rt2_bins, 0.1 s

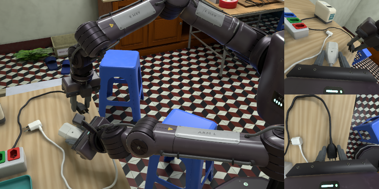R 604 -429 49, 10 -17 -98, -99 -5 -9, 36. L 667 -294 57, 28 -84 -47, -83 -45 32, 44. Camera 804 338 655, -40 -70 -59, -87 49 0

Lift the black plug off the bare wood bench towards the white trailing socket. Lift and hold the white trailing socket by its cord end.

0 132 131 130 131 121 131 194 128 131 130 121 141 129 176
